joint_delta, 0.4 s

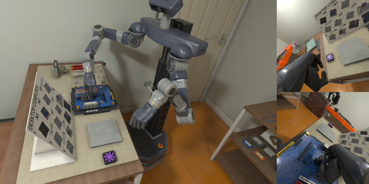R joints 50 86 -106 95 108 -43 -41, 461 -116 77, 0 0 -100, 27 96 -1, 10, tips 18 30 106, 17 66 109, 7 44 74, -10 40 66, -21 39 59. L joints 72 45 -46 116 46 -102 4, 432 354 182, 0 0 -100, -100 0 0, 4, tips 18 -33 107, 18 -61 108, 6 -43 74, -10 -40 66, -21 -39 59. Torso joints 539. Base. Camera 836 771 797, -54 -61 -58, -80 58 14

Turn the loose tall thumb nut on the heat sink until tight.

R469516484527475536563499t500500500i500498499m500500500r500500500l500500500 L502500501503502498500499t500500500i500501500m500500500r500500500l501500499 B500500500
